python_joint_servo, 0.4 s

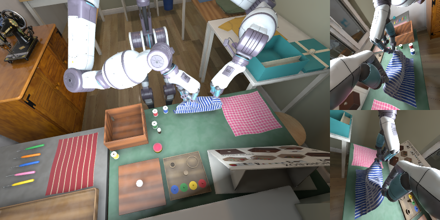R joints 56 24 -59 122 35 -79 19, 518 115 181, 0 -1 -100, 59 81 -1, 0, tips 20 49 151, 25 67 153, 9 56 78. L joints 28 60 -21 124 71 -63 -19, 522 257 179, 0 1 -100, -55 83 1, 0, tips 13 -64 146, 28 -52 148, 8 -56 79. Torso joints 508. Base. Camera 939 -33 745, -56 5 -83, 18 98 -7
right.servo_j([0.971, 0.424, -1.030, 2.124, 0.620, -1.383, 0.335])
right.gripper.move(0.000)
right.move_thumb(0.020, 0.049, 0.151)
right.move_index(0.025, 0.067, 0.153)
right.move_middle(0.009, 0.056, 0.078)
left.servo_j([0.488, 1.054, -0.363, 2.167, 1.241, -1.102, -0.324])
left.gripper.move(0.000)
left.move_thumb(0.013, -0.064, 0.146)
left.move_index(0.028, -0.052, 0.148)
left.move_middle(0.008, -0.056, 0.079)
torso.move(0.508)
base.move(0.000, 0.000, 0.000)

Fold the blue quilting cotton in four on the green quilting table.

right.servo_j([0.977, 0.421, -1.040, 1.968, 0.635, -1.249, 0.251])
right.move_thumb(0.024, 0.068, 0.144)
right.move_index(0.028, 0.049, 0.145)
left.servo_j([0.568, 0.948, -0.439, 2.009, 1.202, -1.101, -0.418])
left.move_thumb(0.024, -0.071, 0.143)
left.move_index(0.028, -0.046, 0.145)
left.move_middle(0.009, -0.055, 0.079)
torso.move(0.506)
